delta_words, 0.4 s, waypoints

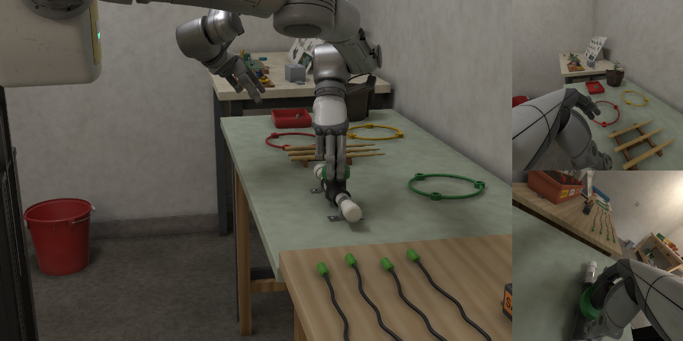R 156 422 1346, 0 100 0, -14 0 -99, 65, tips 12 10 134, 26 91 135, 7 91 135, -11 44 71. L -1 322 1640, 61 79 2, 3 0 -100, 74, tips 11 -6 134, 26 -96 135, 7 -96 135, -11 -43 71. Camera 500, -1 30 95, 100 2 0

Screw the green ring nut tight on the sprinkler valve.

R right 1 near 1 ccw 52 close 1t500500500i500500500m500500500r500500500 L right 0 open 1t500500500i500501501m500500500r500500500
